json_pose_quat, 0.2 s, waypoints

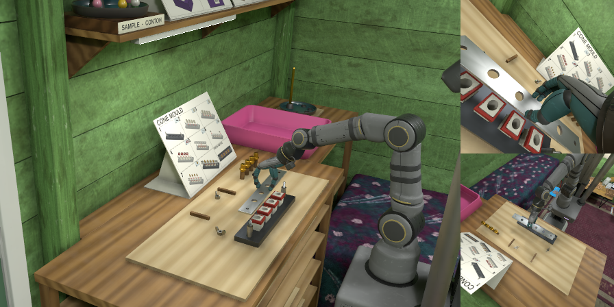R 494 -75 117, 2 0 -100, 100 -4 2, 30, tips 12 21 105, 18 62 105, 4 65 106. Base. Camera -1 1325 854, 38 -84 -39, -90 -43 5
{"arm": {"position": [0.494, -0.075, 0.117], "rotation": [0.007, 0.721, 0.693, 0.009], "gripper": 0.030, "thumb": [0.012, 0.021, 0.105], "index": [0.018, 0.062, 0.105], "middle": [0.004, 0.065, 0.106]}, "base": [0.000, 0.000, 0.000]}

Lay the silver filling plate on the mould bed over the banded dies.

{"arm": {"position": [0.469, -0.054, 0.113], "rotation": [0.005, 0.728, 0.686, 0.012], "gripper": 0.016, "thumb": [0.016, 0.049, 0.094], "index": [0.018, 0.046, 0.101], "middle": [0.003, 0.055, 0.103]}}
